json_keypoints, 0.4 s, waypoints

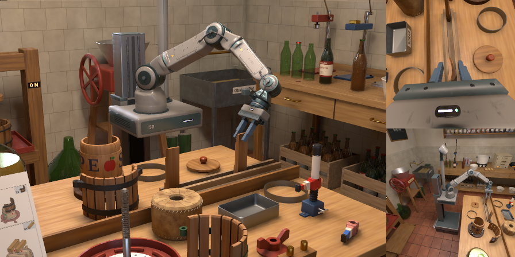R 658 40 166, 0 -62 -79, -100 0 0, 36. Base. Camera 1958 -1068 681, -79 54 -27, 57 82 0
{"arm": {"points": [658.2, 114.0, 260.5, 686.3, 39.9, 166.2, 630.5, 39.7, 166.2]}, "base": [0.0, 0.0, 0.000]}

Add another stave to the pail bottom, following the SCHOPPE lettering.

{"arm": {"points": [658.1, 114.0, 259.9, 668.5, 39.9, 165.5, 648.5, 39.9, 165.5]}}
